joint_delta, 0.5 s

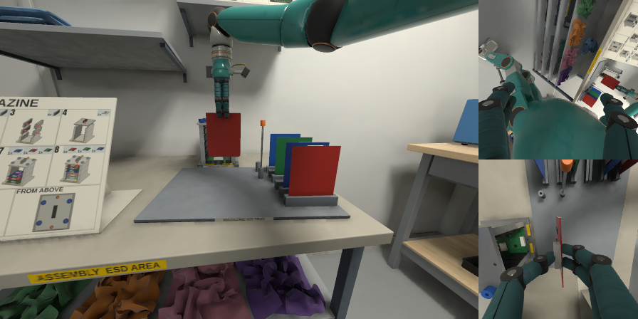R joints 93 62 -60 51 86 -104 -127, 584 -417 231, 3 -3 -100, -72 69 -4, 5, tips 0 -12 144, 12 11 147, -12 11 146. L joints -53 30 52 131 -61 87 -59, 95 362 85, 40 -71 -58, 61 -27 75, 126, tips 0 75 145, 12 -74 147, -12 -74 147. Torso joints 478. Base. Head -46 16. Camera 173 -67 229, 67 -69 -28, -72 -70 0

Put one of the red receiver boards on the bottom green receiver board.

R476508462747363603712495t500530481i500472485m500474485 B500500500
